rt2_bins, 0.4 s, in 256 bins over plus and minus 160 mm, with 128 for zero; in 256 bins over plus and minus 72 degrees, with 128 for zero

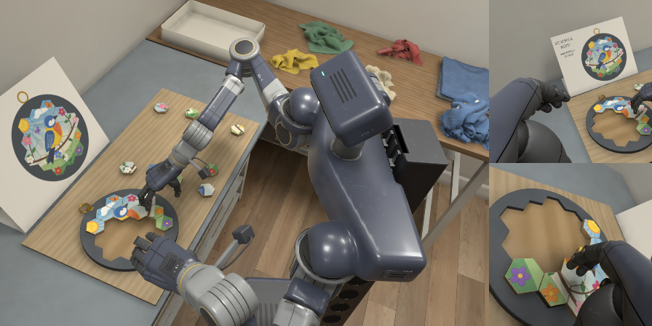R 441 -147 73, 0 0 -100, 86 50 0, 83, tips 15 -2 124, 24 96 126, 6 96 126, -10 41 64, -21 40 57. L 377 216 384, -2 -50 -87, -89 41 -21, 96, tips 15 12 123, 21 -106 124, 4 -106 125, -13 -107 122, -28 -104 102. Base. Camera 345 646 1122, -11 -67 -73, -99 2 13

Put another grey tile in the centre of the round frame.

0 139 87 128 129 128 66 35 128 128 128 128 128 128 128 128 128 128 128 128 128 128 129 128 128 128 128 128 128 0 128 128 128 128 128 128 128 128 128 128 128 128 128 128 128 128 128 128
